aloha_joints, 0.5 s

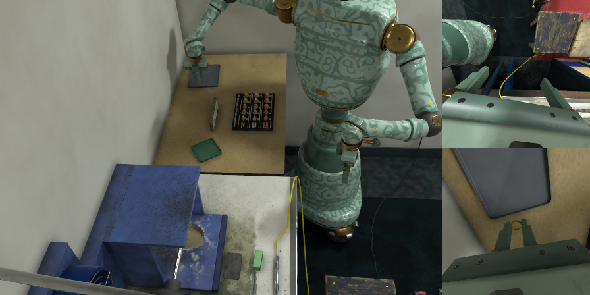R joints 73 95 -112 83 -96 56 118, 238 -643 61, -1 0 -100, -52 85 0, 22. L joints 38 43 -40 110 106 -135 26, 415 263 139, 0 0 -100, 93 37 0, 110. Torso joints 429. Base. Camera 1426 642 1358, -49 -49 -72, -63 77 -10
[0.664, 0.751, -0.696, 1.915, 1.852, -2.356, 0.457, 1.00, 1.267, 1.656, -1.957, 1.444, -1.681, 0.980, 2.059, 0.20, 0.429, 0.000, 0.000, 0.000]

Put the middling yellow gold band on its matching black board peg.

[0.663, 0.752, -0.696, 1.916, 1.852, -2.356, 0.457, 1.00, 1.178, 1.542, -2.036, 1.327, -1.502, 0.802, 2.012, 0.00, 0.429, 0.000, 0.000, 0.000]
